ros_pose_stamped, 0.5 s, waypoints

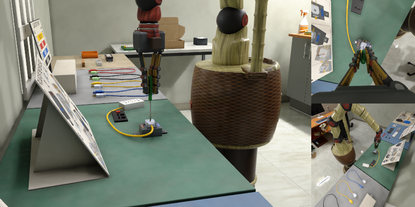R 386 417 160, 0 1 -100, -85 -52 -1, 15. Base. Camera 378 1470 419, -1 -96 -29, -100 1 -1
pose: {position: {x: 0.3856, y: 0.4174, z: 0.1602}, orientation: {x: -0.872, y: 0.489, z: 0.001, w: 0.005}}
gripper: {position: 0.0154}
base: {forward: 0.0000, left: 0.0000, turn_left: 0.000}

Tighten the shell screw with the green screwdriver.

pose: {position: {x: 0.3832, y: 0.4170, z: 0.1584}, orientation: {x: -0.467, y: 0.884, z: 0.001, w: 0.005}}
gripper: {position: 0.0069}
base: {forward: 0.0000, left: -0.0001, turn_left: 0.000}
